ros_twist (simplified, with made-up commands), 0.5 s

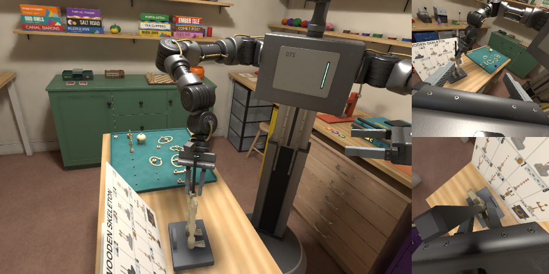R 641 -189 235, 45 16 -88, 33 -94 0, 28. L 526 183 467, -13 -95 -28, -99 13 0, 110. Base. Camera 1179 77 726, -81 -36 -45, -44 89 8

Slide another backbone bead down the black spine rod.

right_twist: {linear: {x: -0.104, y: -0.077, z: 0.063}, angular: {x: 0.00, y: 0.00, z: -0.23}}
right_gripper: {position: 0.028}
left_twist: {linear: {x: 0.000, y: 0.000, z: 0.000}, angular: {x: 0.00, y: 0.00, z: 0.00}}
left_gripper: {position: 0.110}
cmd_vel: {linear: {x: 0.000, y: 0.000}, angular: {z: 0.000}}
